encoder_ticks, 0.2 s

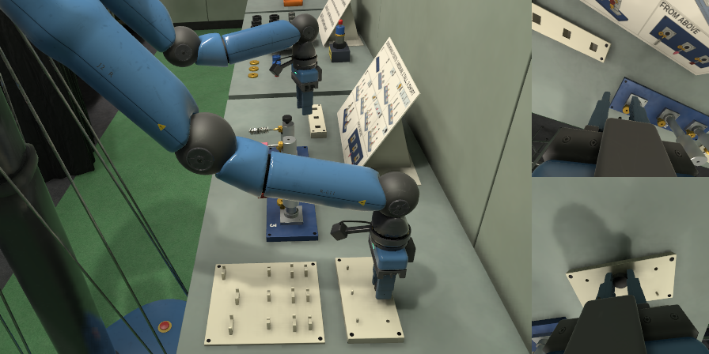R joints 17 32 46 0 -78 -2, 582 -374 37, 0 0 -100, -26 -97 0, 25. L joints 0 31 66 0 -98 0, 620 216 141, 0 0 -100, 0 -100 0, 36. Torso joints 837. Base. Camera 257 -886 707, 17 80 -57, 97 -24 -5
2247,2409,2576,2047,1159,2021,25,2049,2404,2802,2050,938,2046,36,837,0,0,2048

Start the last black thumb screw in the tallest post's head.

2234,2380,2667,2047,1098,1968,0,2050,2403,2804,2051,937,2045,36,837,0,0,2048
